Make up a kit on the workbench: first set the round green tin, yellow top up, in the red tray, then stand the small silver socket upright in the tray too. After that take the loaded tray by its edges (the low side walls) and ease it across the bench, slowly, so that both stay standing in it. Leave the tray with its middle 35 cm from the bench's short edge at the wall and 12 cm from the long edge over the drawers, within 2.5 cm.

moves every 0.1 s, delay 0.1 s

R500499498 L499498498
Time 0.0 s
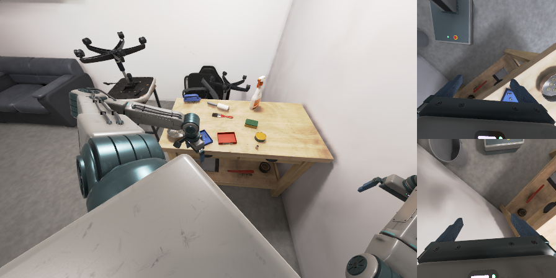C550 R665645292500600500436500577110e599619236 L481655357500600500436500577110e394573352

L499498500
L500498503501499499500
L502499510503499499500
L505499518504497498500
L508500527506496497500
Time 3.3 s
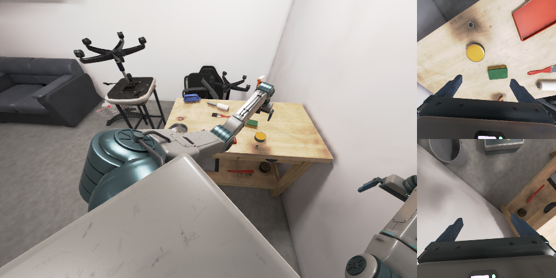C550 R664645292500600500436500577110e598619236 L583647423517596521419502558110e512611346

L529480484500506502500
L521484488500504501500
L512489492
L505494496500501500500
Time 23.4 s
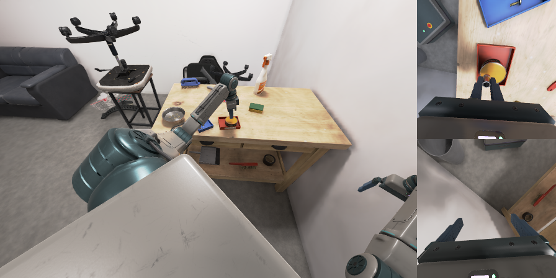C550 R665645292500600500436500577110e599619236 L530637412518598501495500600016e462622355

L479515506
L492511501
hold
hold
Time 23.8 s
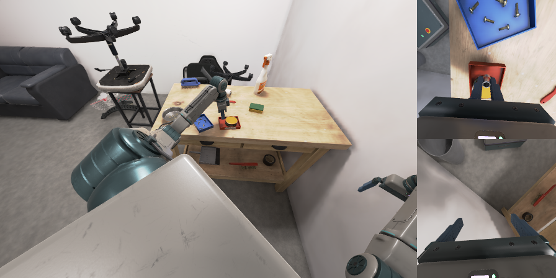C550 R665645292500600500436500577110e599619236 L521642416518598501495500600016e451620355

hold
L499498499
L499499499
L500505499
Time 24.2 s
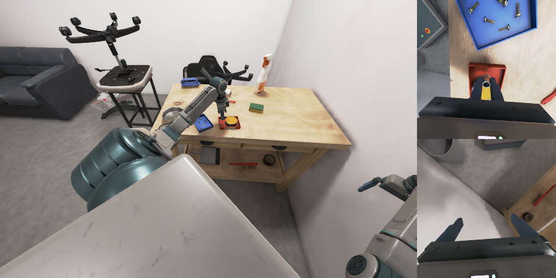C550 R665645292500600500436500577110e599619237 L521643416517598501495500600016e451620355

L500513499
L500519498
L500521498500499500500
L500517498
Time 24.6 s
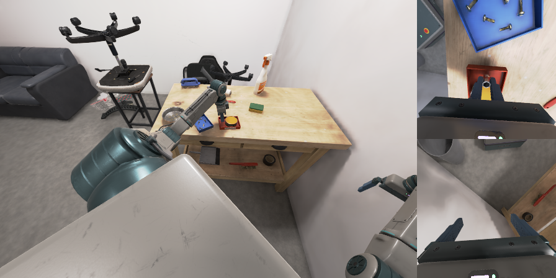C550 R665645292500600500436500577110e599619236 L521648416517598501495500600016e451621354

L499512499500499500514
L500505499500500500500
hold
L500499499
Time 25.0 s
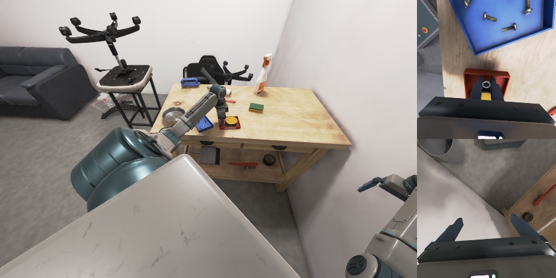C550 R665645292500600500436500577110e599619236 L521652416517598501494500600024e451623352

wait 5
L500498498
L501498498
hold
hold
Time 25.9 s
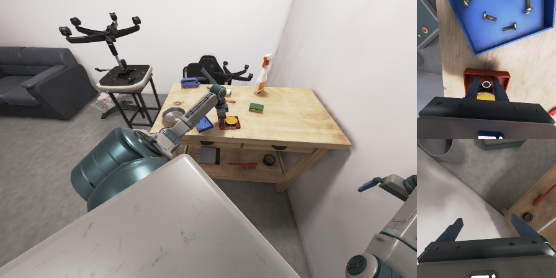C550 R665645292500600500436500577110e599619237 L521652416517598501494500600030e451623352

hold
L500493499
L500487499
L501480499
L502477498500500499540
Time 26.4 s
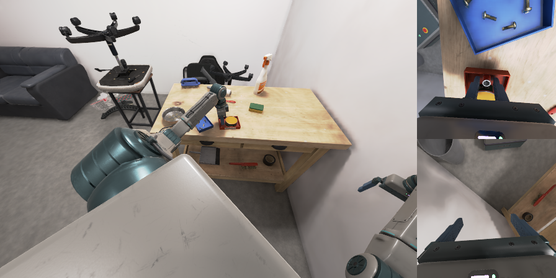C550 R665645292500600500436500577110e599619236 L521651416517598501494500600030e451623352

L505479499501500497540
L508483499501500493540
L513489499501500488540
L516493499501500484540
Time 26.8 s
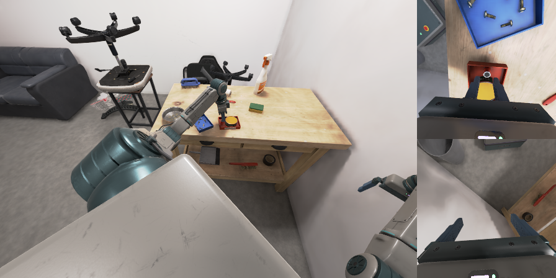C550 R665645292500600500436500577110e599619237 L523645416521598501494500600030e451621354

L519496500501500482540
L521497500502500481540
L519497500501500484540
L514498499501500487500
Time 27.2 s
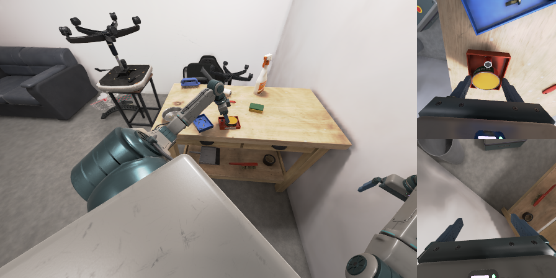C550 R665645292500600500436500577110e599619236 L529643416539592502494500600070e446620354

L508497499
hold
hold
hold
